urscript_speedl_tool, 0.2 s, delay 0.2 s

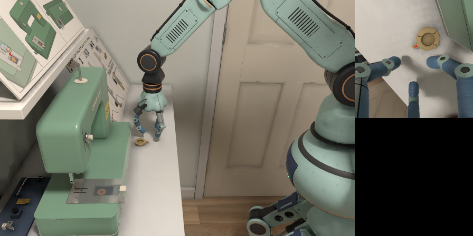R -61 537 807, 1 100 -1, -58 1 81, 47, tips 0 -32 146, 27 15 146, -27 15 146. Base. Camera 576, 2 52 86, 100 -5 0

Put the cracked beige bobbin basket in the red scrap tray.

speedl(in_tool([0.034, -0.015, 0.000, -0.15, 0.16, -0.93]), a=5)
rq_move(182)
set_thumb([0.000, -0.036, 0.012])
set_index([0.048, 0.026, 0.020])
set_middle([-0.045, 0.026, 0.020])
set_base([0.000, 0.000, 0.00])
